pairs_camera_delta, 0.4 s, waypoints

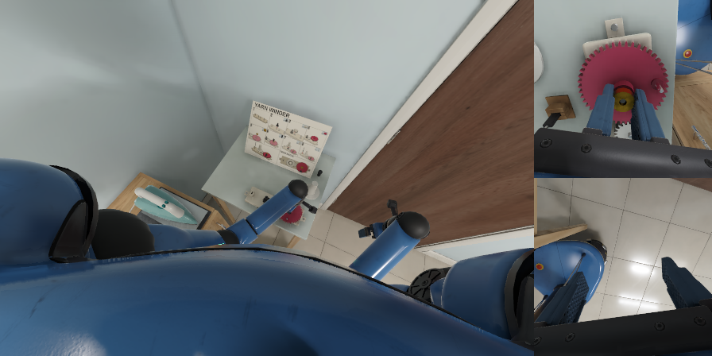R 424 220 714, 8 40 91, 100 -2 -8, 94. L 114 147 870, 0 47 88, -70 63 -33, 25. Base. Head 9 62. Camera 905, 0 -47 -88

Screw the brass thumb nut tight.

R: position x=+1 y=+0 z=+0 | L: position x=+0 y=+0 z=+0 rotation rx=+0.0 ry=+23.7 rz=+44.8 grip=-10 | base forward=+0 left=+0 turn_left=+0.0 | head pan=-0.1 tilt=+0.0
